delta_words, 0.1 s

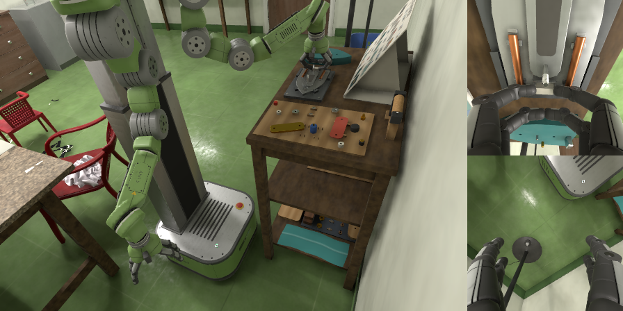R -360 829 432, 0 100 0, 90 0 44, 126, tips 18 -74 147, 18 74 147, -18 74 147, -18 -74 147. L 276 590 1151, 11 97 23, -90 0 43, 22, tips 18 18 131, 18 -20 131, -18 -7 126, -18 7 126. Base. Camera 1483, -9 67 73, 99 14 0

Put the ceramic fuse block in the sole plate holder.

R right 0 tipaway 0t500500500i500500500m500500500r500500500 L right 0 open 4t500501500i500498500m500497500r500503500 B500500500
